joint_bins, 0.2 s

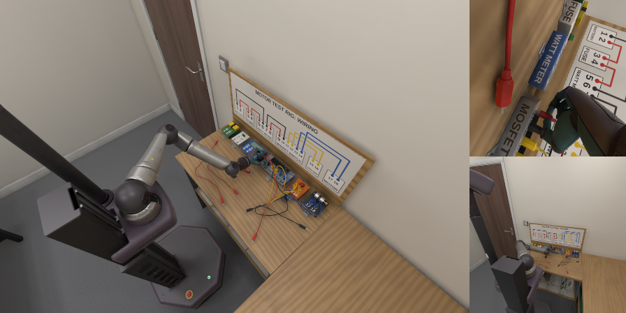R joints -44 98 -60 95 12 -53 -12, 698 -39 882, 73 -58 -35, 61 79 -2, 2, tips 17 35 106, 18 57 108, 6 45 62, -10 43 56, -22 42 51. Torso joints 778. Base. Camera 174 -523 1862, 33 50 -80, 78 -62 -7

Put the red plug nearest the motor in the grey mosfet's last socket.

128 128 128 128 128 128 128 0 128 130 126 129 126 126 128 128 128 128 128 128 128 128 128 128 128 128 128
